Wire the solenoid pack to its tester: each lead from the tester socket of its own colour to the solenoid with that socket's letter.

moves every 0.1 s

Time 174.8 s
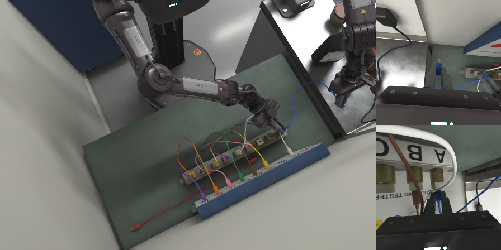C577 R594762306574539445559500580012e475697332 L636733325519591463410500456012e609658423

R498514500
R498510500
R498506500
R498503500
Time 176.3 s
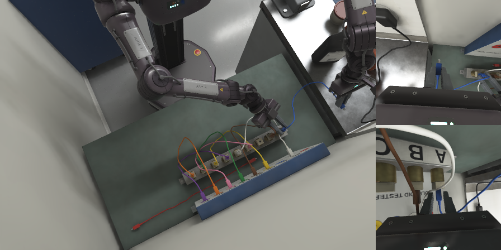C577 R594762306573541446559500581026e474696331 L637734324519591463410500456012e609657423

R499498501
R498497502
R495496504
R488493508
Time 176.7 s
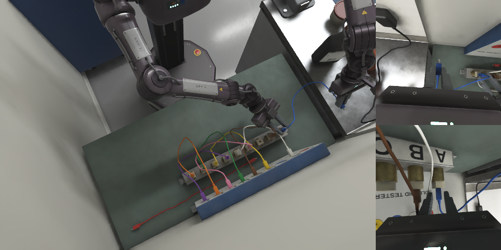C577 R593761306573542446559500581026e473695331 L637734324519591463410500456012e609657423

R479488515e487491491
R473481518501499501500e481485488
R470475521501498504500e475483487 L496499500
R470469519502496507500e472483488 L490499497
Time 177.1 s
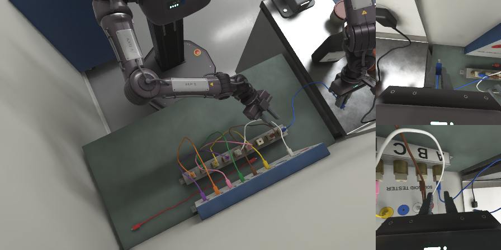C577 R583754314573544448558501582026e463689325 L636734324519591463410500456012e609657423

R472467514503494511500e472484489 L481499492
R470471507503492514500e474484492 L470499486
R464482499504491515500e473481493 L460499481
R457492492505491516500 L454499479
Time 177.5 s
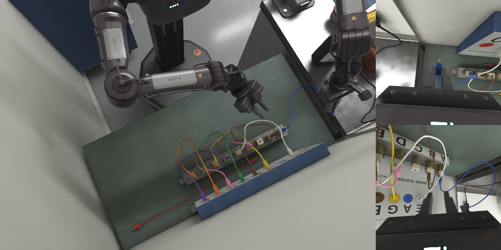C577 R570742317569559458547507588026e451681321 L625734318519591463410500456012e607656418

R452499488504491516500 L452498477
R450503486504491516500 L452499478
R450503486505491516500e472485500 L452499478
R449503486505491516500e474484502 L452499478e479497469
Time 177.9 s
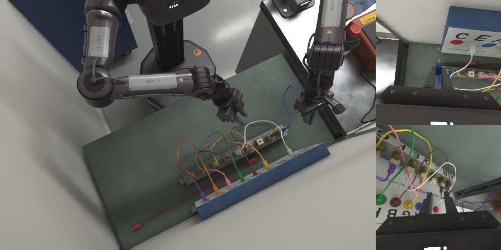C577 R549743311558577471533510594026e436675321 L604734308519591463410501456012e601656407

R449504485504491516500e477486503 L453501479e477498469
R449503485504491516500 L453504479e476502470
R449502486504491516500 L454508479
R449503486504491516500 L459511478
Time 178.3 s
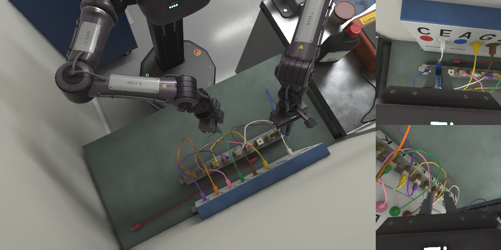C577 R527744305541590483517511598026e425669322 L583736298519591463410501456012e591656394

R449503485504492516500 L470515477
R450502485504492516500 L484516477
R450502486504491516500e499486503 L498514478
R452501487504491516500e503481503 L506511480
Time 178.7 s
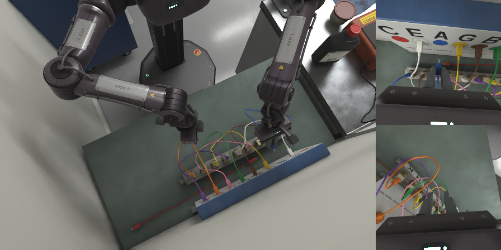C577 R505745298521598493502506600026e421665324 L575743287519591463410501456012e581661384

R454500487504492515500e507479503 L508506485
R461500489503493513500e509480503 L506501491
R472499493502495509500e509486502 L504499497
R483499497501497506500e507495500
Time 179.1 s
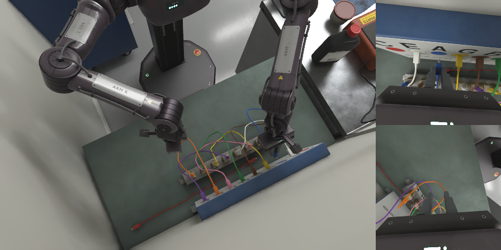C577 R488746293503600500491500600026e422656326 L577745282519591463410501456012e576664380

hold
R499499501
hold
hold
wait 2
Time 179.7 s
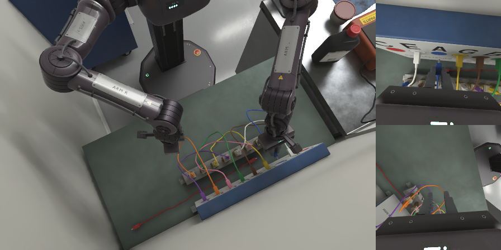C577 R486746292500600500490500599026e422656326 L577745282519591463410501456012e576664380

R502500502 L502500503
R503500503
hold
hold
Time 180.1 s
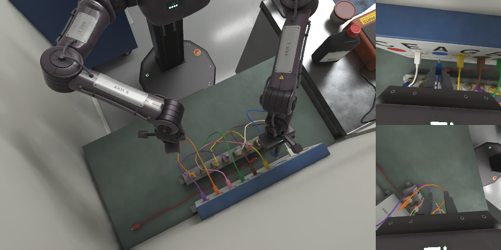C577 R487746293500600500490500599026e423656326 L578745282519591463410501456012e577664381

hold
L501497498
L503496495
L504497494
